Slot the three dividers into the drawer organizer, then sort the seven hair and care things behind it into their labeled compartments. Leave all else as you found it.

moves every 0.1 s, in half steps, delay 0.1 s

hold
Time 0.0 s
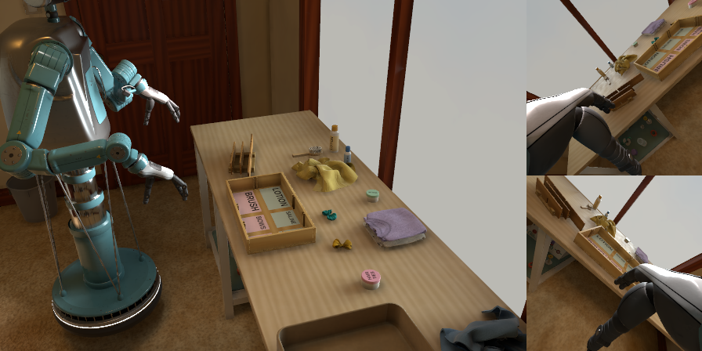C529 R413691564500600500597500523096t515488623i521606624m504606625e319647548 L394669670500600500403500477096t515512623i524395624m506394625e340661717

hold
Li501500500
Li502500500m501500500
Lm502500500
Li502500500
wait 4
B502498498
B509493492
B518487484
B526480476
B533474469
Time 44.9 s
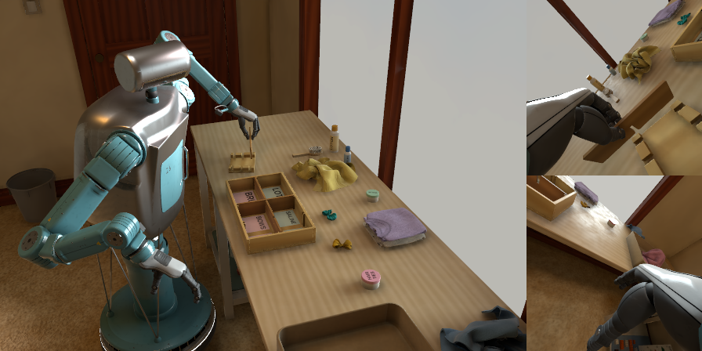C529 R433711480500600500598500480096t515488623i521606624m504606625e344689501 L476704704507600500400507501001t515462625i524445625m507446626e395614727

Le477538508
Le475540506
L502488500500504500500e482518499
L504464497500510500500e494472487
L515448479500518500500
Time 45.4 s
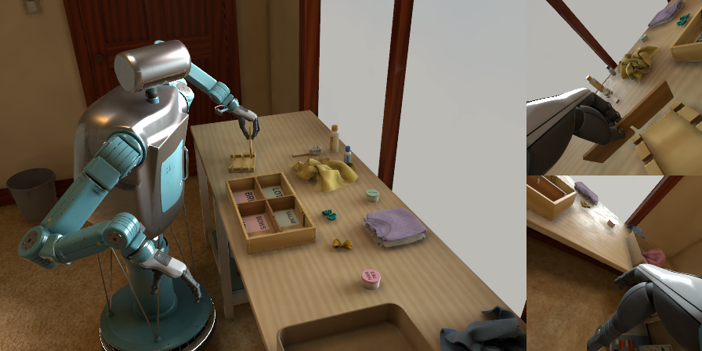C529 R433711480500600500598500480096t515488623i521606624m504606625e344689501 L476703704507600500400507503001t515462625i524445625m507446626e389622729

L537448453500526500500
L558462432500530500500
L568480420502530500500
L569492414502528498500
L566496410500528498500
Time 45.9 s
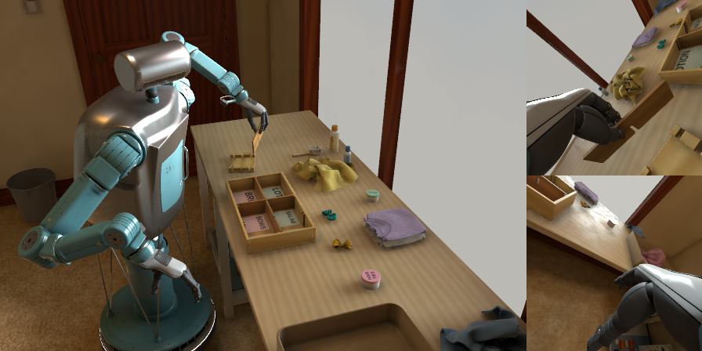C529 R433712480500600500598500480096t515488623i521606624m504606625e344689501 L487692691507600499404507525001t515462625i524445625m507446626e403615730

L561496407500528498500
L555496402500528498500
L546496399500526498500
L539496396500526498500
L533496393500528498500e612626457
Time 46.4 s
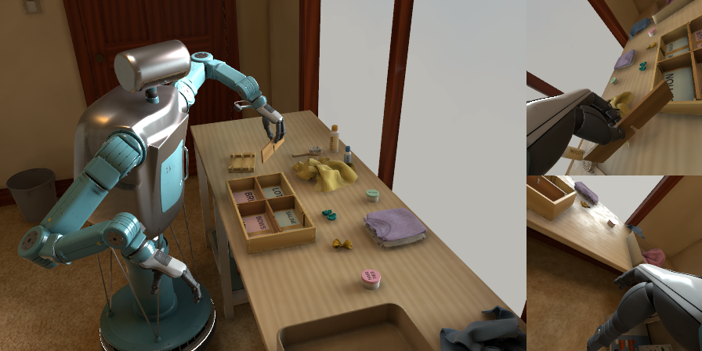C529 R433711480500600500598500480096t515488623i521606624m504606625e344689501 L502691665507600498413507549001t515462625i524445625m507446626e431639735

L526496390500528498500e608606440
L524496387502528498500e605584424
R500500500 L522496387502526498500e597564415
L520496389500526498500
L516496390500528498500
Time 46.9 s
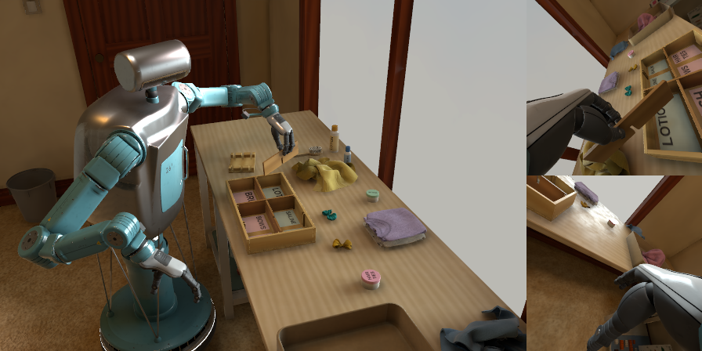C529 R433711480500600500598500480096t515488623i521606624m504606625e344688501 L509690636508600497428508569001t515462625i524445625m507446626e460666717

L512496389500528498500
L504496388500528498500
L495496387500528500500
L488496389500528500500
L482496390500528498500
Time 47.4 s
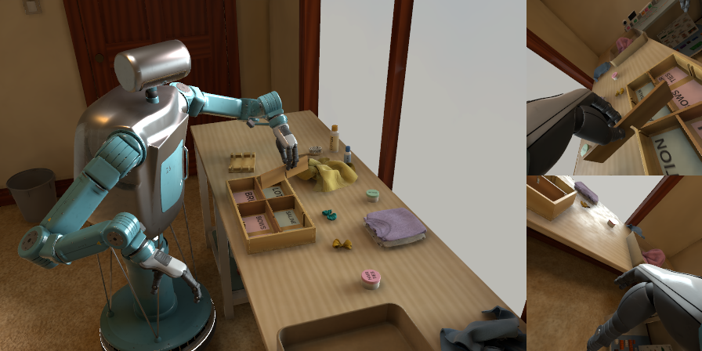C529 R433711480500600500598500480096t515488623i521606624m504606625e344689501 L511689606507600495448508585001t515462625i524445625m507446626e477672692

L474496393500526498500
L470498393500526498500
L468502394500528498500
L473518411500524498500
L480540442500514500500
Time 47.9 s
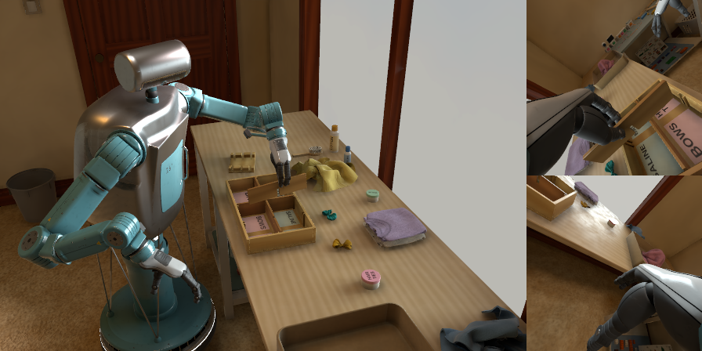C529 R433711480500600500598500480096t515488623i521606624m504606625e344689501 L504689577507600495472507596001t515462625i524445625m507446626e484672667

L489546471500506500500
L496534490
L500518498
L500508500498500500500
hold
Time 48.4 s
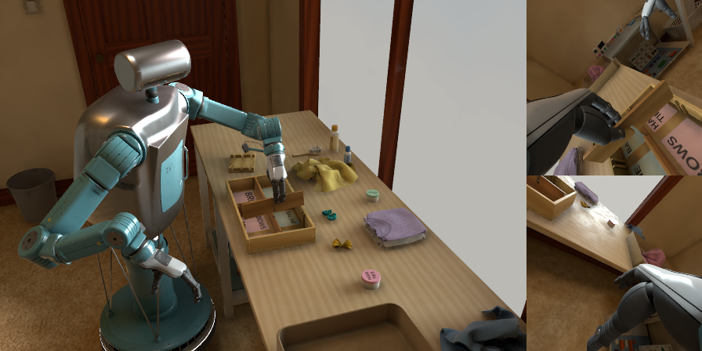C529 R433711480500600500598500480096t515488623i521606624m504606625e344689501 L501697568507600494479507597001t515462625i524445625m507446626e483675661

hold
hold
hold
L502508502506504501500
L504514501511506504500
L502516500507504505500
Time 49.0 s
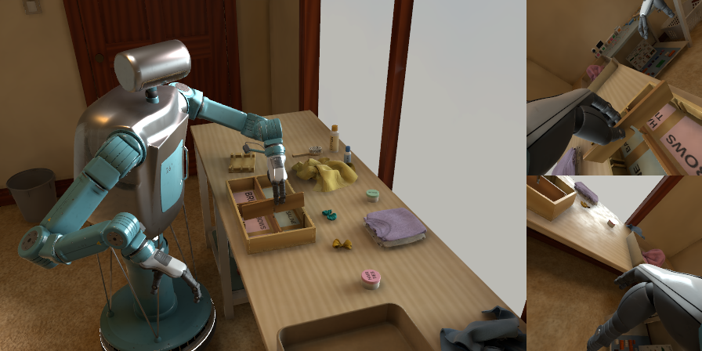C529 R433711480500600500598500480096t515488623i521606624m504606625e344689501 L502699569506600496480505598001t515462625i524445625m507446626e483676661

L502516500503502504500
L500516500e501502504
L498514498e499502504
L496508499e498502502
L494506499
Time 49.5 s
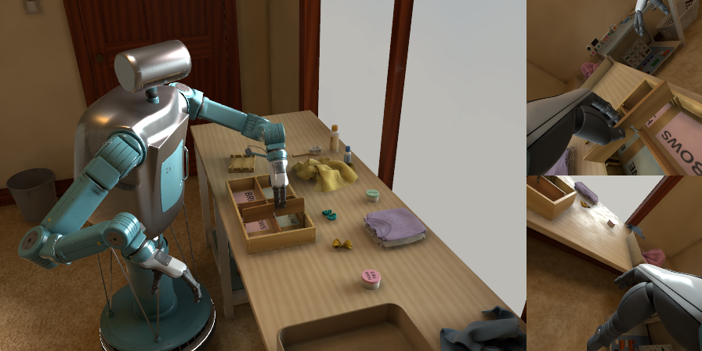C529 R433711480500600500598500480096t515488623i521606624m504606625e344689501 L502703569504600499482502598001t515462625i524445625m507446626e483676660

L498506500498500502500
L502508500499500504500
L504508501499500506500
L504508501497500507500
L504506501499500504500
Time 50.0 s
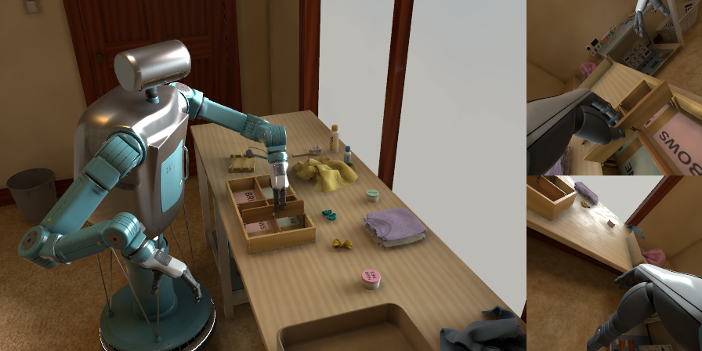C529 R433711480500600500598500480096t515488623i521606624m504606625e344689501 L502705569500600498482502598001t515462625i524445625m507446626e483677661

L502504502
L500502500
hold
hold
hold
L500514498t500482493i498508496m499509495
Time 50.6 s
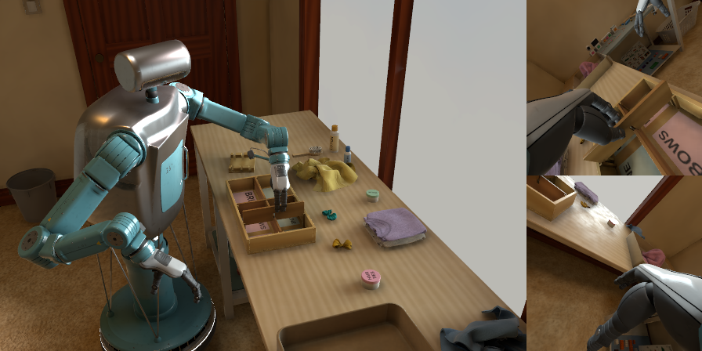C529 R433711480500600500598500480096t515488623i521606624m504606625e344689501 L502705569499600497482502598001t515462625i524445625m507446626e482677661

L498530498502498498500t501474489i498512495m498513493
L498540500t501474488
L500542500
L500536500
L501542504502500502500t502479492i498507497m501509495
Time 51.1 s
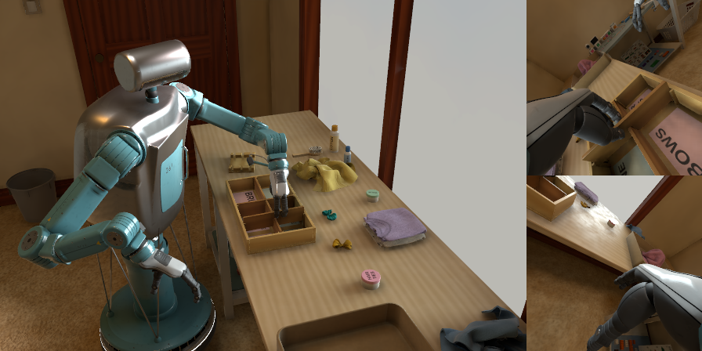C529 R433711480500600500598500480096t515488623i521606624m504606625e344688501 L502711568501600497481503598000t514462625i524447624m504447625e481680661

L501542504t501492498i499501500m501502499
Lt500499500i500498501m500498501
Lt500499499i501496501m500497500
L501540508t500499499i501494502m499496501
Lt500498499i501493502m499496500
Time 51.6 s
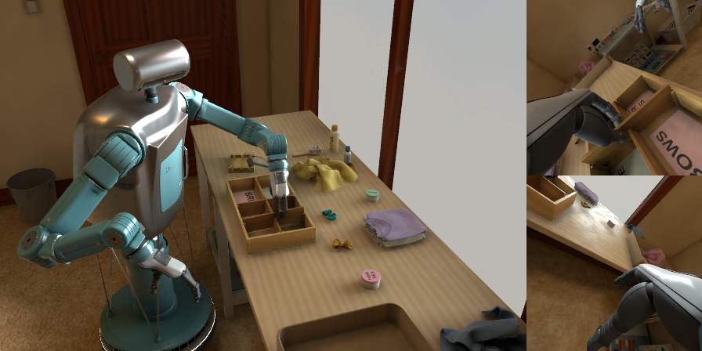C529 R432711480500600500598500480096t515488623i521606624m504606625e344689501 L502711567500600495481505598004t514467626i523449622m504447625e480681661

Lt501502499i502488503m500493500
Lt501503499i502483504m501493500
Lt502503498i502481505m502494500
Lt501502499i502479506m502497500
Lt501500500i501478507
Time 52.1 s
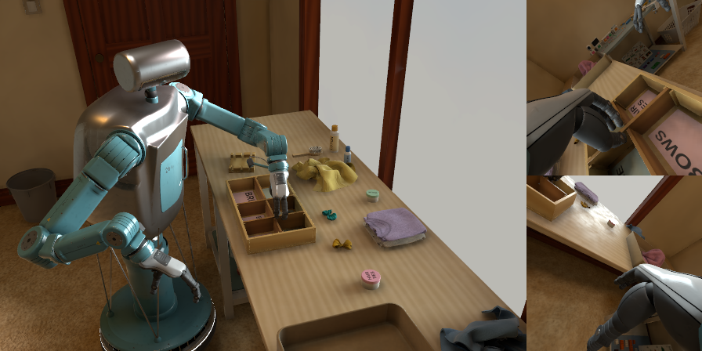C529 R432711480500600500598500480096t515488623i521606624m504606625e344689501 L502712568500600495481505598012t515470624i523447620m504438625e480681661

Lt500499501i501475507m501499501
Li501474507
Li502474506
Li502474506
Li502475505
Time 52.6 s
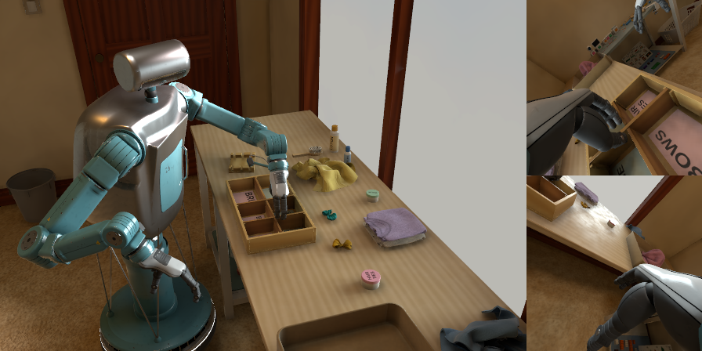C529 R432711480500600500598500480096t515488623i521606624m504606625e344689501 L502711568500600495481505598017t515470625i522440623m506436626e480681661

Li502476504
Li502479502
Li502483501
Li502488500
Li501495500
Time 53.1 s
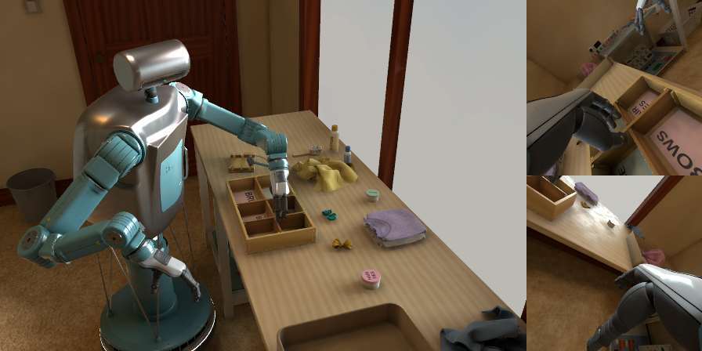C529 R432711480500600500598500480096t515488623i521606624m504606625e344689501 L502711568500600493481507598025t515470625i524423628m506436626e480681662

Li500502500
Li499508500
Li499513499
Li498517499
Li497521498
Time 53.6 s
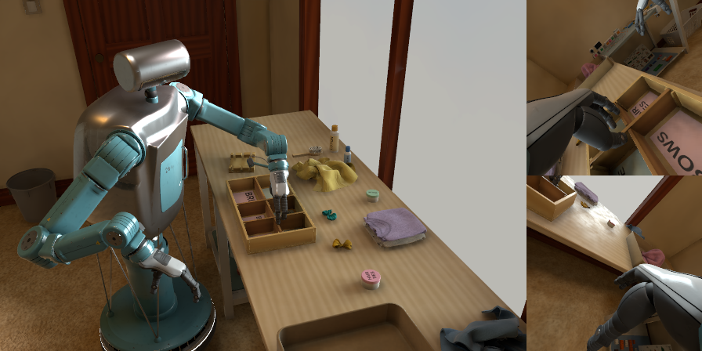C529 R432711480500600500598500480096t515488623i521606624m504606625e344689501 L502711567500600491481509598029t515470625i526415627m506436626e480682662

Li497524497
Li496527496
Li496529495
Li495532494
Lt500499499i495534492
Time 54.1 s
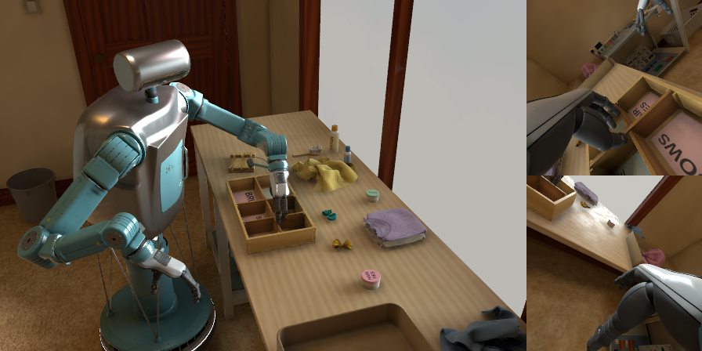C529 R432711480500600500598500480096t515488623i521606624m504606625e344689501 L502711566500600491481509598028t515470625i526419627m506436626e480682662

Li496532491
R504502501t500501501i500499501m500498500 Li497527491
R520500511500498500500t500507501i500493501m500493500 L501522516i498519493
R542496521500496500500t500511501i500488501m500488500 L500494514i499507498
R565494536500494500500t500515501i500486501m500488500 L501450518i500497502
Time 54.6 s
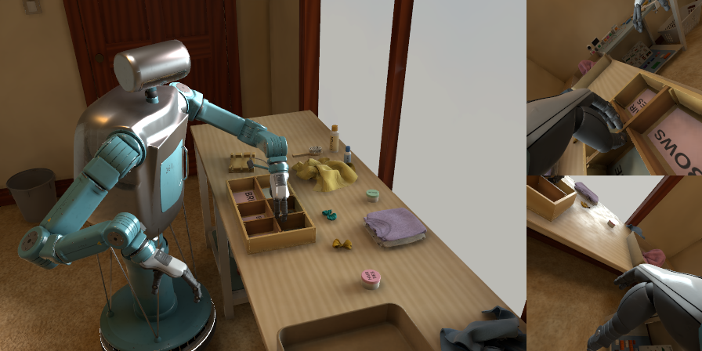C529 R434711481500600500598500481096t515490624i521603625m504604625e345689500 L502713568500600495481505598010t515469624i522452619m506436626e480682661

R584492551500494500500t500513500i500488500m500488500 L499418531502500500500i500495502
R595492559500492500500t500512500i500489500m500488500 L494418552498498498500i501487505
R597494561500492500500t500513500i500489500m500488500 L490434573496496499500i502488504
R591494560500492500500t500514500i500489500m500488500 L490448585494494499500i501491503
R583492557502492498500t500511500i500489500m500488500e598466453 L490458585494494499500
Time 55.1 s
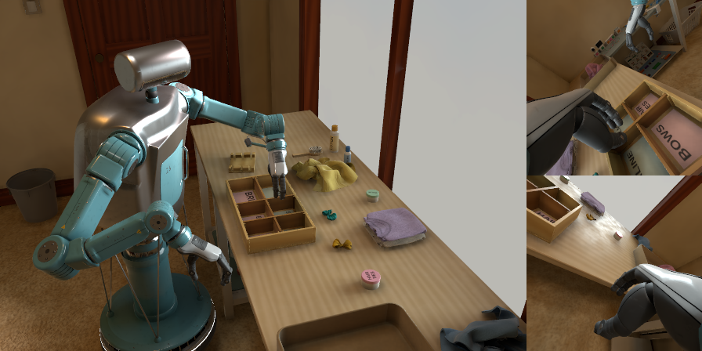C529 R456710494499600500599501487059t515510624i521583626m504585625e365684483 L501696579501600495479505598015t515469624i523442624m506436626e483675670

R578494556502492498500t500503500i500497500m500498500e599486473 L489464581496494499500
R576494554502492500500t501515497i500490498m500495499e604524501 L489464581496496501500
R577494558502492500500t500501500i500498500m500497500e607546523 L491464581496496501500i500499500
R582494565500492498500t500508499i500492499m500495499 L490462587494494499500
R585492571500492498500t501518495i499486497m500491498 L489460593494494499500
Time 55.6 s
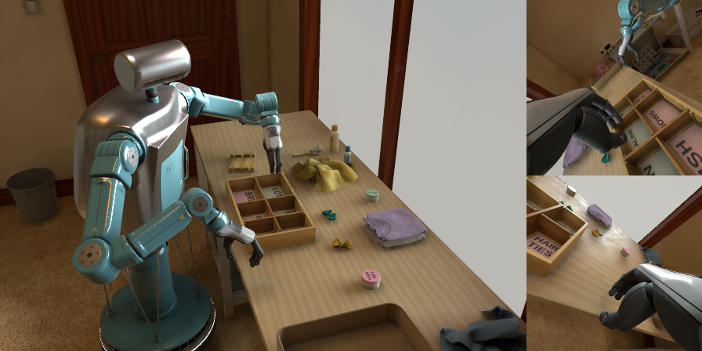C529 R477708508499600500600501494031t516526623i521570625m504574625e392684478 L498685601503599490474510596017t515469624i524437625m506436626e478672691

R586490577500492498500t500497500i500502500m500499500 L489458595494496499500e452468589
R586490577500492500500t500492501m500502501 L490458589494496499500
R584492575500490500500 L490466575496496499500
R582492576500490498500 L493474558496496501500
R580492578502492498500 L496484537
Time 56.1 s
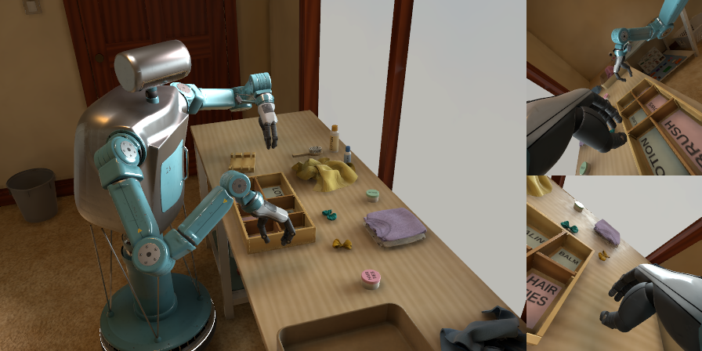C529 R500705528499600499600501501033t515523624i521571625m504572625e422691492 L495674624505599484470516594018t515469624i524437625m506436626e465665713

R580492580502492498500 L497490521500498500500
R576494581500492498500
R575492583500492500500 L500500502
R571492585502492500500
R569492588502492498500
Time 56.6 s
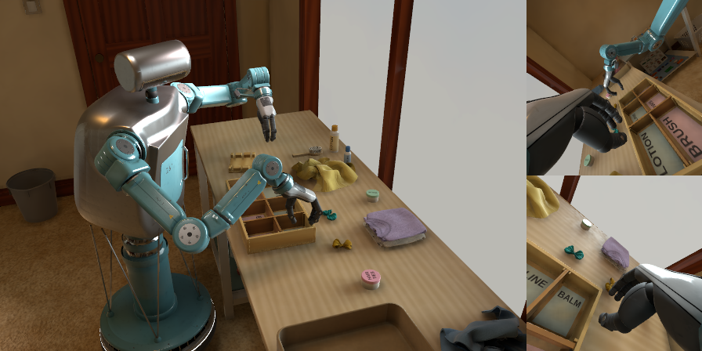C529 R521703550499600499600501509036t515521624i521572625m504572625e444687511 L495671629506599484468517593018t515469624i524437625m506436626e461662718

R566492590500492498500
R562494593500492498500
R562498593502492498500
R557508586502492498500e535450573
R541530562502494500500e522458545
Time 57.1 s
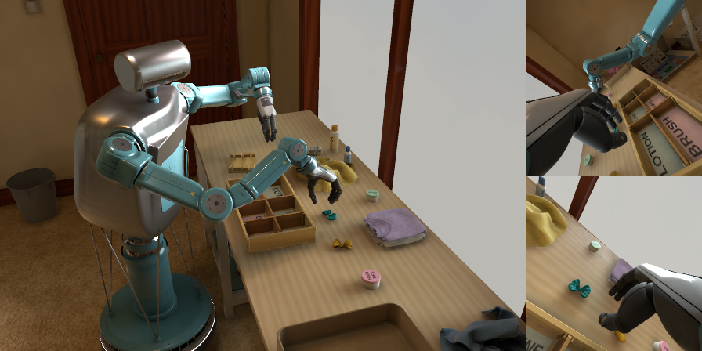C529 R539701574499600499599501517036t515521624i521572625m504572625e458677533 L495672629505599484468517593018t515469624i524437625m506436626e461662718

R526546534e510478521
R512542514e501494504
R505528503502500498500e499502496
R500514498
hold
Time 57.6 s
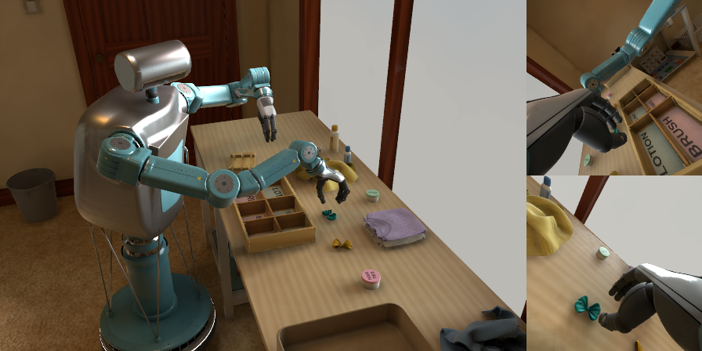C529 R545709583500600500598501519036t515521624i521572625m504573625e461670539 L495671629505599484468517593018t515469624i524437625m506436626e461662718

hold
hold
R501512508500492500500
R503526516500486500500e503492506
R501538520500482500500e503490506
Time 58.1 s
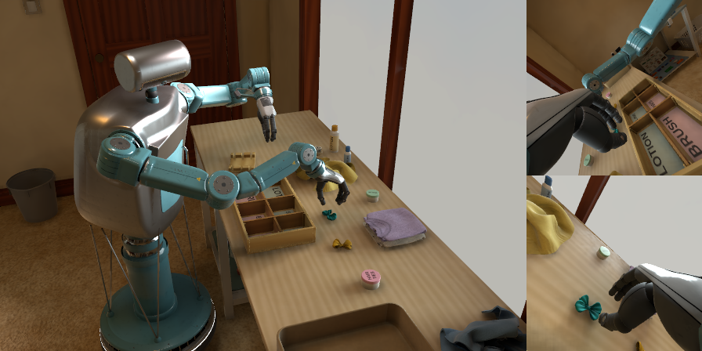C529 R545711584500600500598500522036t515521624i521572625m504573625e461671539 L495672629505599484468517593018t515469624i524437625m506436626e461662718

R503542518500484500500e501496508
R500546512502490500500e499502508
R501546504e499504506
R500534500e499502504
R500522500t500502500i500498500m500497500e500500502
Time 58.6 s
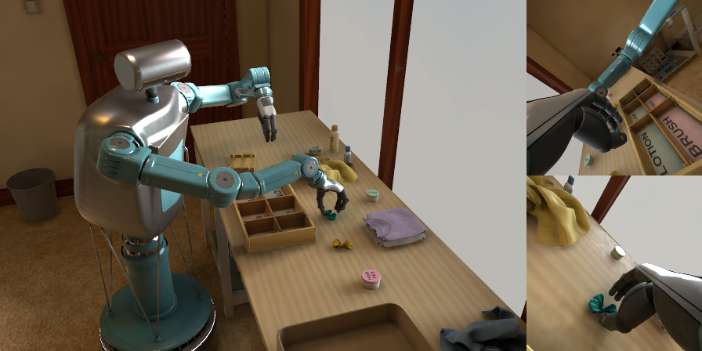C529 R546722587500600500595500532036t515521624i521572625m504573625e461670541 L495671629505599484468517593018t515469624i524437625m506436626e461662718

R502510500t500504500i500496500m500495500e502498500
R500506498m500495500e504496497
Rt500503500i500496500m500495500
R500500500t500503500i500496500m500495500
Ri500496500m500495500
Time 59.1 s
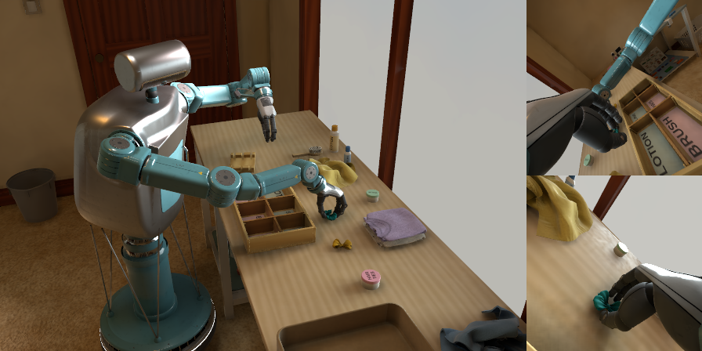C529 R546726587500600500595500532028t516525624i521568625m504567625e461670541 L495672629505599484468517593018t515469624i524437625m506436626e461662718

Rt499503500i500496500m500495500
Rt499503500i500496500m500495500
Rt500503500i500496500m500495500
Rt500498500i500496500m500500499
Ri500496500
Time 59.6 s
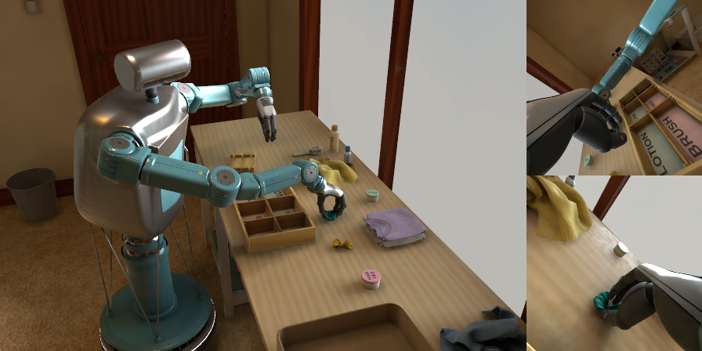C529 R546725587500600500595500532020t515527624i521562625m504561626e462670541 L495672629505599484468517593018t515469624i524437625m506436626e461662718

Ri500495500m500501499
Ri500495500
Ri500495500
Ri500495500
Ri500494500
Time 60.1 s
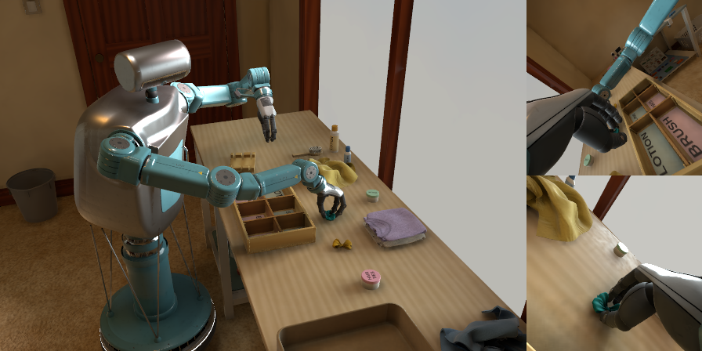C529 R546725587500600500595500532019t515525624i521556626m504562625e462670541 L495672629505599484468517593018t515469624i524437625m506436626e461662718

Rt500504500i500498499
Rt501509499i500497498m500498500
R500496500t501508499i500499498m500499500
R500476500t501508499i500497499m500497500e507482491
R498450498i499495499m500496499e511464478
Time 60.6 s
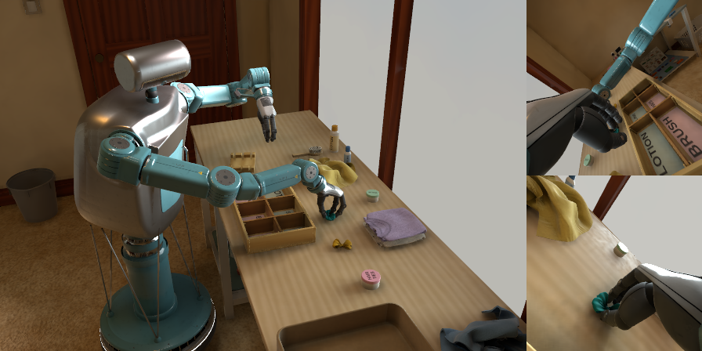C529 R546725587500600500595500532017t515527624i521554625m504562625e462669541 L495672629505599484468517593018t515469624i524437625m506436626e461662718

R481426495498498502500t500508498i499493498e509458456
R460416490497494505500m500496498
R431432485495486509500t500510497i500493497m500495498
R408456481494480513500t500512497
R397472479492480513500t501513497i500493497m500495498
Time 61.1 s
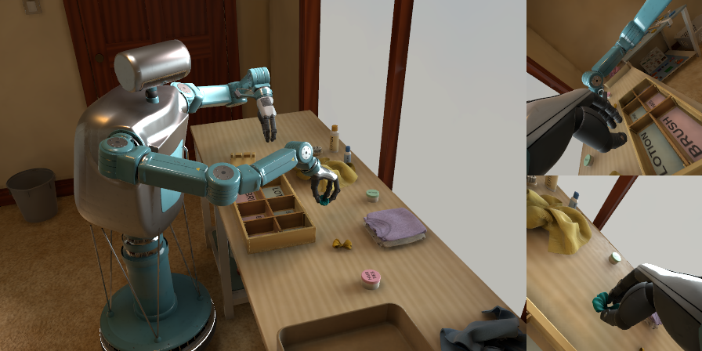C529 R537708586497600498593503537015t515527624i521553625m504561625e462661528 L495672629505599484468517593018t515469624i524437625m506436626e461662718

R393478477492480513500i499493498e480488430
R391482478492478515500
R391482478492478515500i499492497
R393482477492480515500
R393482477492480515500
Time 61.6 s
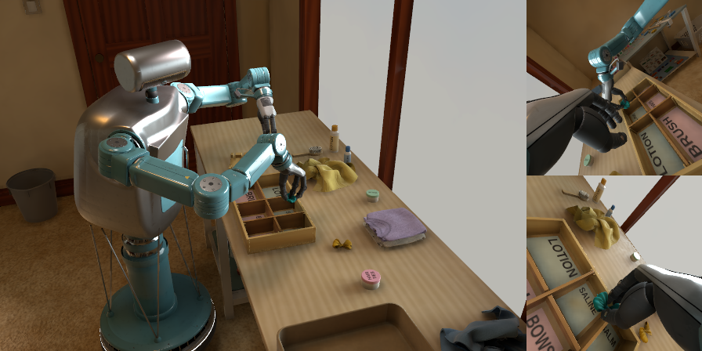C529 R509702580487599489583516553013t515529624i521553626m504560625e457659510 L495672629505599484468517593018t515469624i524437625m506436626e461662718

R391484478492478515500
R395490479492480515500e480488465
R420516485494484511500
R450538490495490507500
R475540496t500511497i500494498
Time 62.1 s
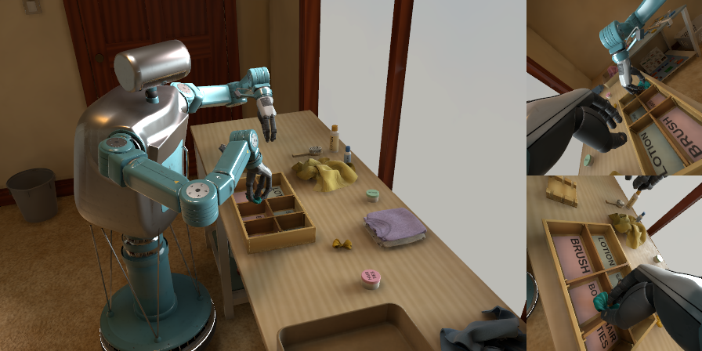C529 R482700574479596480570529565012t515529624i521552625m504560625e451657500 L495672629505599484468517593018t515469624i524437625m506436626e461662718

R492526499t500509498i500496498m500497499
R500512500500500502500
hold
R500502500
hold
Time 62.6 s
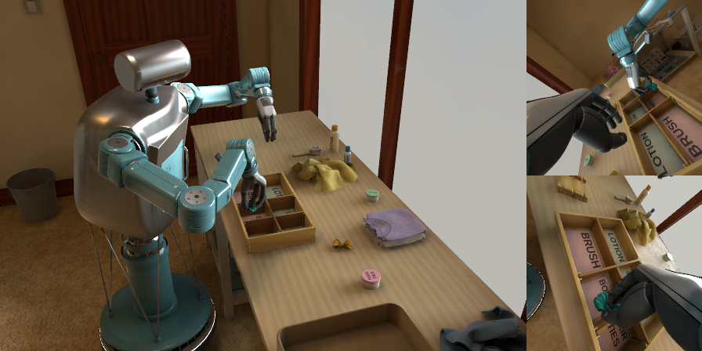C529 R479706573478595479569531566013t515529624i521553625m504560625e449661499 L495672629505599484468517593018t515469624i524437625m506436626e461662718

R500502500
R500516502
R500534502
R500544502
R500548502
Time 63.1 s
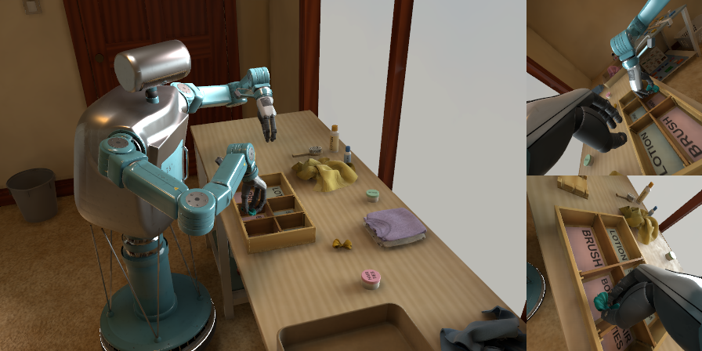C529 R479711573477595479569531566013t515529624i521553625m504560625e449663499 L495672629505599484468517593018t515469624i524437625m506436626e461662718

R500548500
R500542500
R500532500
R500520500t500506499i500496499
R500508500t500502500i500499500m500499500
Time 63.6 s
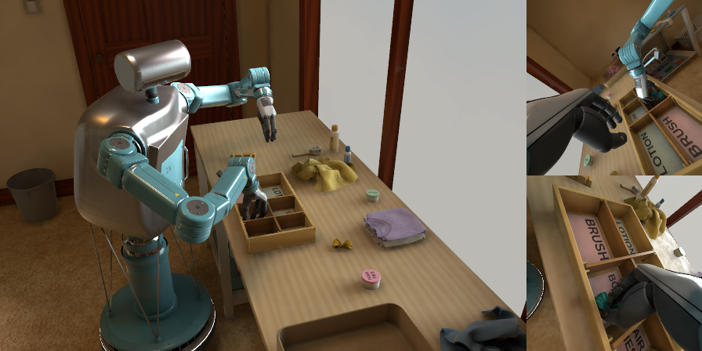C529 R479722574477595479569531566013t515529624i521553625m504560625e447669500 L495672629505599484468517593018t515469624i524437625m506436626e461662718

Rt500499500i500501500m500501500
Rt500499500m500502500
R500500500t500498500i500502500m500502500
Rt500498500i500503500m500503500
Rt500495500i500508500m500505500
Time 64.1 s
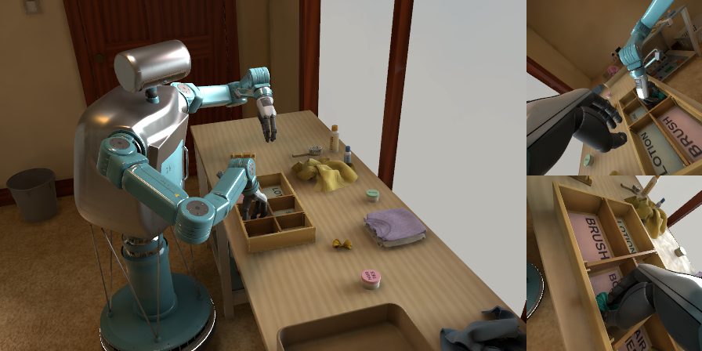C529 R479722574478595479569531566017t515527625i521554625m504562625e447669500 L495672629505599484468517593018t515469624i524437625m506436626e461662718

Ri500512500
Rt501498500
Rt501502500
Rt500503500m500501500
Rt500503500
hold
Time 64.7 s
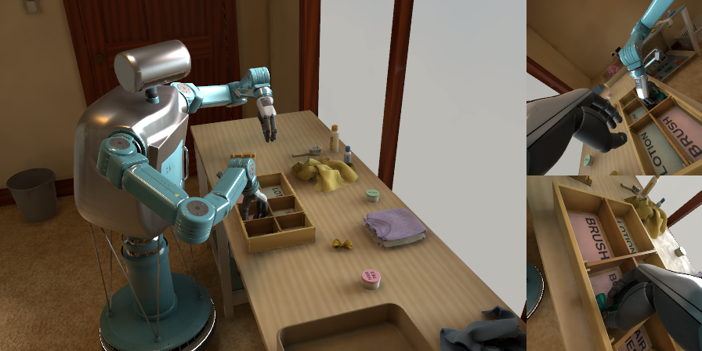C529 R479722574478595479569531566027t515525625i521567625m504567625e447669500 L495672629505599484468517593018t515469624i524437625m506436626e461662718

hold
R500478500
R500452500
R500424500e514456498
R500410500e516448497
R500416500e512452500
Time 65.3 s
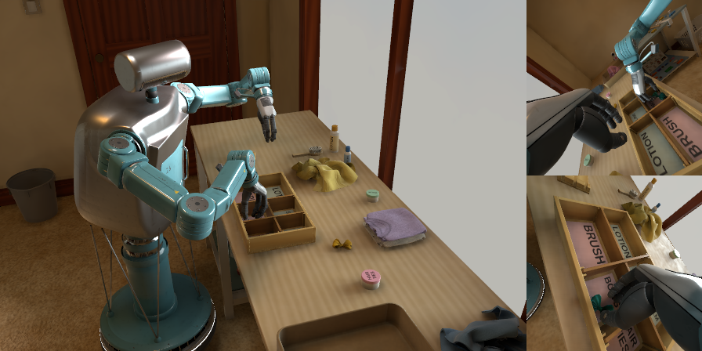C529 R479713573478595479569531566026t515526625i521567625m504567625e448665499 L495672629505599484468517593018t515469624i524437625m506436626e461662718

R500434500
R500456500
R500474500
hold
hold
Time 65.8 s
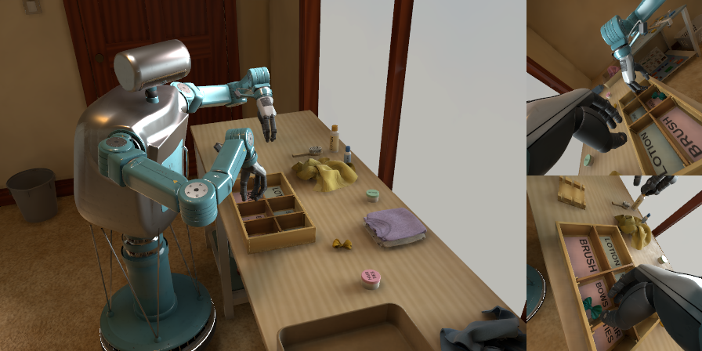C529 R479697573478595479569531566026t515526625i521567625m504567625e451656499 L495672629505599484468517593018t515469624i524437625m506436626e461662718

R500500500
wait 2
B504492500
B512479500
B520466501
B525458501
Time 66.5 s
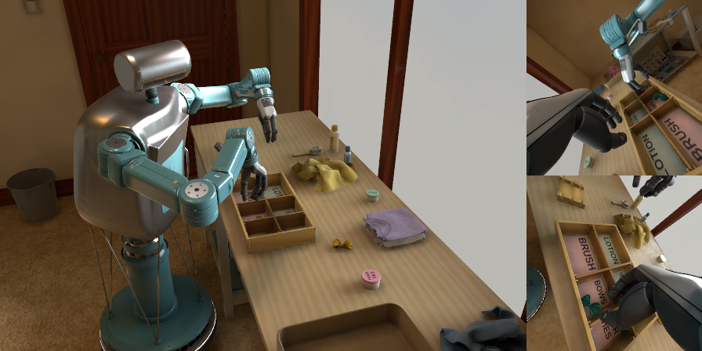C529 R480697570478595478569531566026t515526625i521567625m504567625e452656495 L496671626506598483468518593018t515469624i524437625m506436626e462662713

B526457501
B523462501
B517472501
B509485500
hold
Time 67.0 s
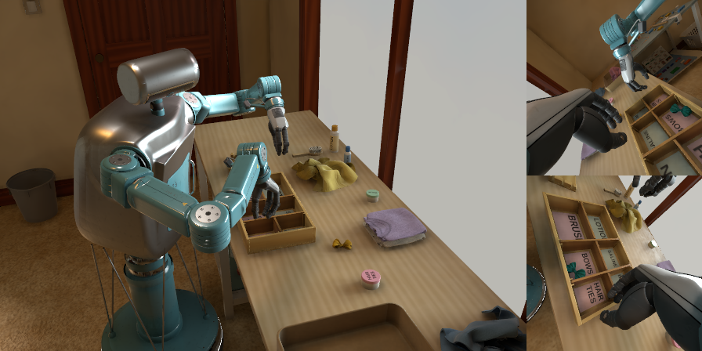C529 R489697546478595479568531566026t515526625i521567625m504567625e461656472 L505672602505599484468517593018t515469624i524437625m506436626e470662690

hold
hold
hold
hold
hold
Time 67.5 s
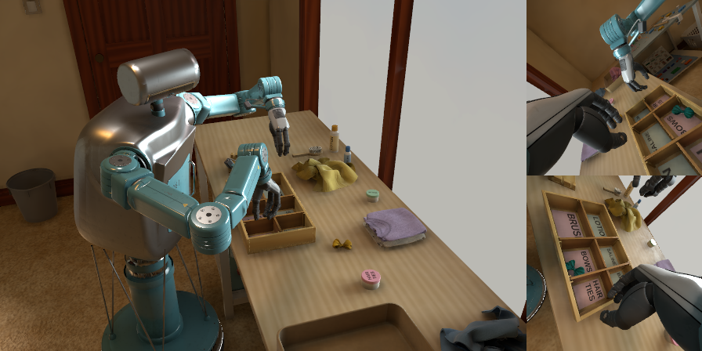C529 R489697545478595479568531566026t515526625i521567625m504567625e461656471 L505672601505599484468517593018t515469624i524437625m506436626e470662690

R518500489501506496500t500497500i500504500m500503500
R540500473503512493500t500491500i500509500m500509500
R562500457504520489500t500486500i500514500m500514500
R579500448506524485500t500485500i500515500m500515500
R588500443507526483500
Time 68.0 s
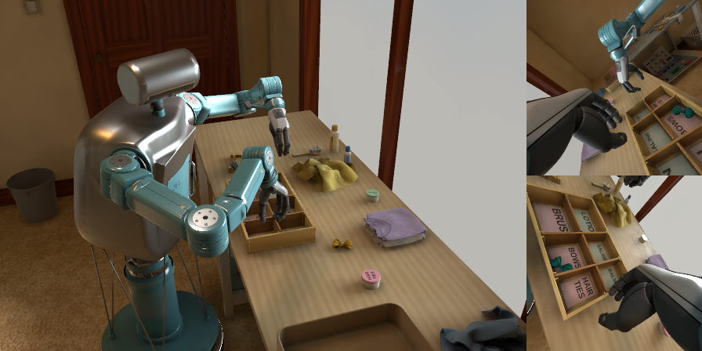C529 R497697540480596482575526561042t515519625i521575625m504575625e459656468 L505672601505599484468517593018t515469624i524437625m506436626e470662689

R590500442507528483500
R588500443505528483500
R588500443505526483500e493500493
R588500443505526483500e497498496
R588500443505528483500
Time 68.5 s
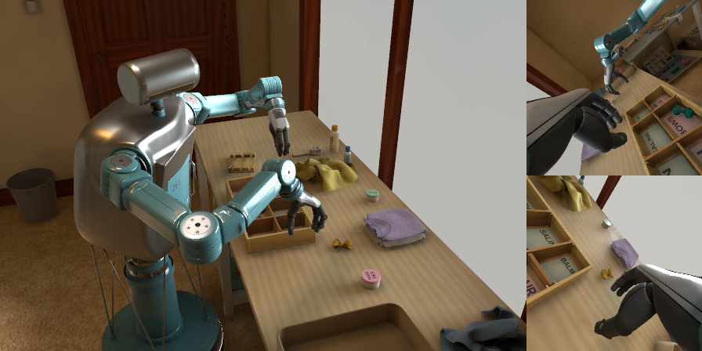C529 R521697525492599492591511541062t515509625i521585625m504585625e456657465 L505672601505599484468517593018t515469624i524437625m506436626e470662689

R588500445507528483500
R588500445507528481500
R588500445505528481500
R586502445505528483500
R583508448507528483500
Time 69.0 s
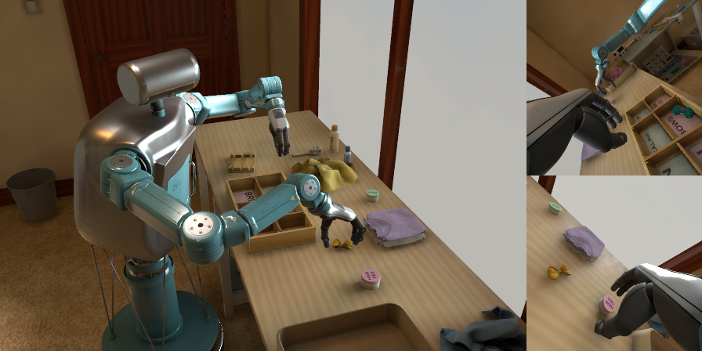C529 R545697510506600498599495516062t515509625i521585625m504585625e457659467 L505672601505599484468517593018t515469624i524437625m506436626e470662689

R575518453507526483500e516508526
R554534469504516487500
R530544485
R513540496500502498500
R504526499
